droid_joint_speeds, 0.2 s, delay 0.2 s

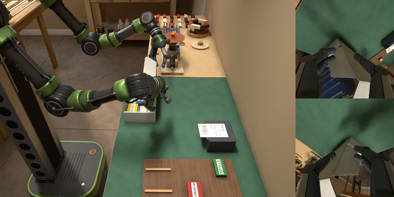R joints 11 25 91 54 -86 140, 650 -178 173, 4 40 -91, -67 -67 -33, 45, tips 0 -31 145, 12 30 147, -12 31 146. L joints 4 25 92 51 -82 143, 653 122 173, 4 -40 -91, 67 -67 33, 45, tips 0 32 145, 12 -30 146, -12 -31 146. Torso joints 677. Base. Camera 674 -935 813, -6 77 -64, 100 6 -3

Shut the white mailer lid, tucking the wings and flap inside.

[0.00, 0.01, -0.02, 0.00, 0.00, -0.01, 0.64, 0.000, 0.000, 0.000, 0.000, 0.000, 0.000, 0.000, 0.000, 0.000, 0.00, 0.01, -0.02, 0.00, 0.01, -0.01, 0.64, 0.000, 0.000, 0.000, 0.000, 0.000, 0.000, 0.000, 0.000, 0.000, 0.000, 0.000, 0.000, 0.00]
